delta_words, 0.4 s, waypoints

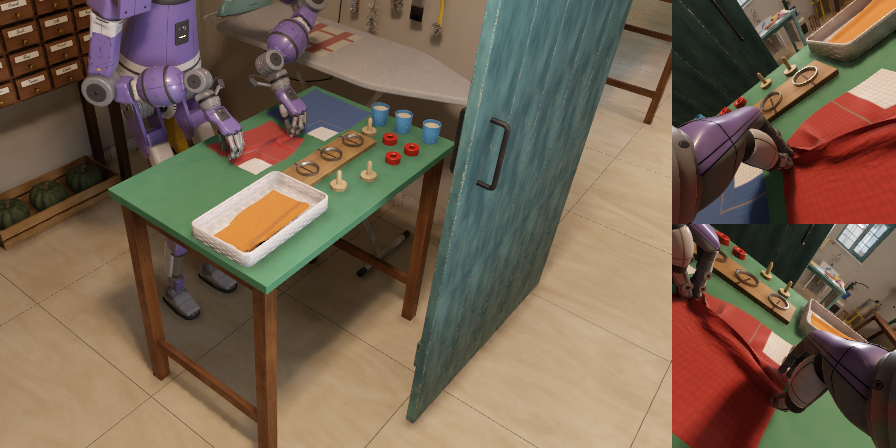R -262 1024 1662, 0 100 0, 78 0 -62, 34, tips 15 22 125, 21 71 126, 4 71 126, -13 72 122. L -89 1028 1792, 0 100 0, -78 0 62, 0, tips 15 -41 126, 22 -53 127, 8 -51 126, -13 -47 122. Base. Camera 1853, 3 61 79, 100 -5 0

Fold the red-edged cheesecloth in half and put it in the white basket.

R down 7 tipaway 0t499499499i500500500m500500500r500500500 L right 3 down 6 near 2 tipaway 0t506455474i496528486m497514492r500500500 B500500500
